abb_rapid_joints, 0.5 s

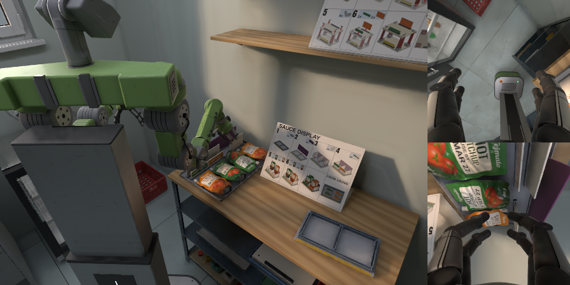R joints 14 5 35 74 131 112 81, 589 -383 159, 29 -30 -91, 71 71 -1, 30, tips 18 -23 147, 18 23 147, -18 23 147, -18 -23 147. L joints -3 20 69 20 127 139 -141, 613 173 255, 0 0 -100, 0 -100 0, 126, tips 18 74 147, 18 -74 147, -18 -74 147, -18 74 147. Torso joints 804. Base. Camera -639 -406 931, 84 8 -54, 6 -100 -5
T_ROB_R: MoveAbsJ [14.3,5.0,35.0,74.1,130.5,112.5,80.9], vmax, fine, tool0;
T_ROB_R: g_MoveTo 30.2;
T_ROB_R: Set_thumb [18.4,-23.2,146.5];
T_ROB_R: Set_index [18.4,23.1,146.6];
T_ROB_R: Set_middle [-18.4,23.1,146.6];
T_ROB_R: Set_ring [-18.4,-23.0,146.6];
T_ROB_L: MoveAbsJ [-2.7,20.4,68.6,19.5,126.7,139.1,-140.6], vmax, fine, tool0;
T_ROB_L: g_MoveTo 126.1;
T_ROB_L: Set_thumb [18.4,74.0,146.6];
T_ROB_L: Set_index [18.4,-74.1,146.5];
T_ROB_L: Set_middle [-18.4,-74.1,146.5];
T_ROB_L: Set_ring [-18.4,74.1,146.5];
Set_torso [804.2];
Set_base [0.0,0.0,0.0];

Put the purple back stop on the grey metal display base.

T_ROB_R: MoveAbsJ [14.5,4.7,35.2,74.5,130.6,112.6,80.7], vmax, fine, tool0;
T_ROB_R: g_MoveTo 30.4;
T_ROB_R: Set_thumb [18.4,-23.3,147.1];
T_ROB_R: Set_index [18.4,23.4,146.7];
T_ROB_R: Set_middle [-18.4,23.4,146.7];
T_ROB_R: Set_ring [-18.4,-23.4,146.7];
T_ROB_L: MoveAbsJ [-2.8,19.8,69.4,19.6,126.5,139.4,-140.7], vmax, fine, tool0;
Set_base [64.4,32.2,4.1];
